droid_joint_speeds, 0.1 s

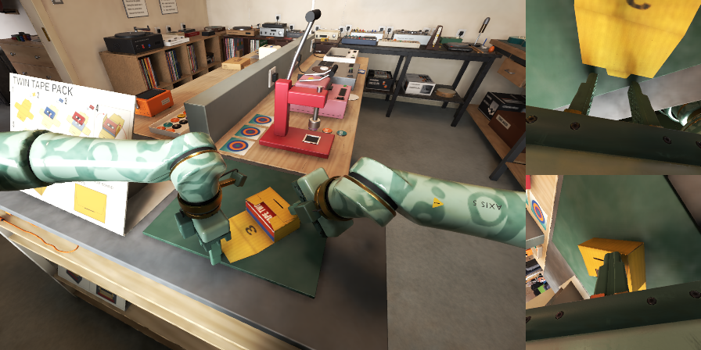R joints 95 29 -88 114 -147 73 114, 532 11 65, 48 45 -76, -49 -58 -65, 0. L joints 102 44 -96 120 -125 105 -2, 432 171 21, -3 3 -100, -70 -72 0, 43. Torso joints 240. Base. Camera 192 16 425, 76 15 -63, 19 -98 0

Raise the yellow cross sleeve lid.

[0.00, 0.00, 0.00, 0.00, 0.00, 0.00, 0.00, 1.00, -0.01, -0.21, 0.02, -0.18, 0.01, 0.01, 0.02, 0.60, 0.000, 0.000, 0.000, 0.00]
